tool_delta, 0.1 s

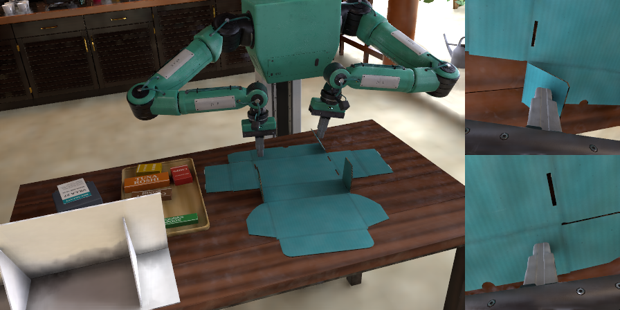R 44 734 1352, 1 100 -1, -100 1 -4, 0. L 253 687 1371, -23 97 -2, -97 -23 -9, 0. Base. Camera 749, -3 48 88, 100 7 0

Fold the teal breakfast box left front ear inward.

R500500506500500500501 L500513525505500500501 B500500500
